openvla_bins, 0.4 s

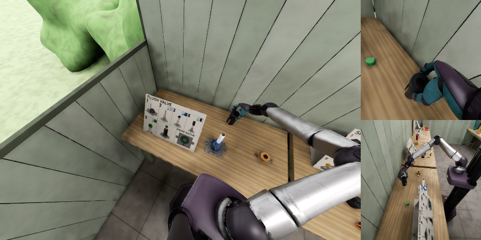R 388 -38 849, -26 54 80, -6 -84 54, 50, tips 15 15 124, 24 80 125, 6 80 125, -10 42 56, -22 42 51. Base. Camera 836, 0 -55 -84

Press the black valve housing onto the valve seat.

97 132 58 129 110 99 93 128 128 128 128 128 128 128 128 128 128 128 128 128 128 128 128 128 128
